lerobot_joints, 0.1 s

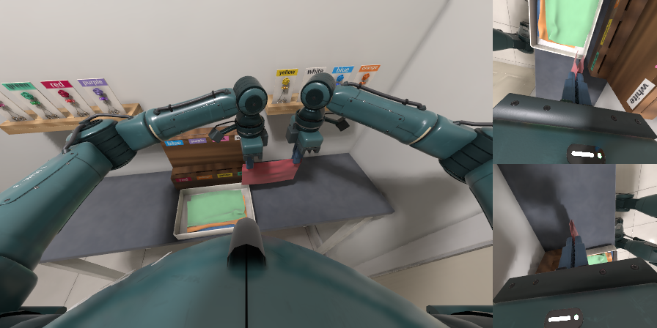R joints 78 38 -76 101 82 -98 -36, 463 -154 176, -1 0 -100, -99 -12 1, 3. L joints 77 12 -76 92 77 -101 -5, 440 -9 178, 1 -1 -100, 99 15 1, 3. Torso joints 377. Base. Head 0 48. Camera 108 0 543, 67 0 -74, 0 -100 0
{"right_j1.pos": 78.2, "right_j2.pos": 38.1, "right_j3.pos": -75.9, "right_j4.pos": 100.6, "right_j5.pos": 82.5, "right_j6.pos": -98.2, "right_j7.pos": -36.2, "right_grip.pos": 3, "left_j1.pos": 77.3, "left_j2.pos": 12.2, "left_j3.pos": -75.5, "left_j4.pos": 91.7, "left_j5.pos": 77.3, "left_j6.pos": -101.1, "left_j7.pos": -5.0, "left_grip.pos": 3, "t1.pos": 376.9, "forward.pos": 0.0, "left.pos": 0.0, "turn_left.pos": 0.0, "pan.pos": 0.0, "tilt.pos": 47.9}

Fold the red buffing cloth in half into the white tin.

{"right_j1.pos": 78.3, "right_j2.pos": 34.3, "right_j3.pos": -76.2, "right_j4.pos": 100.1, "right_j5.pos": 82.0, "right_j6.pos": -98.6, "right_j7.pos": -33.1, "right_grip.pos": 0, "left_j1.pos": 76.7, "left_j2.pos": 16.5, "left_j3.pos": -74.9, "left_j4.pos": 95.5, "left_j5.pos": 78.0, "left_j6.pos": -101.9, "left_j7.pos": -5.5, "left_grip.pos": 0, "t1.pos": 376.9, "forward.pos": -0.1, "left.pos": -0.1, "turn_left.pos": 0.0, "pan.pos": 0.0, "tilt.pos": 47.7}
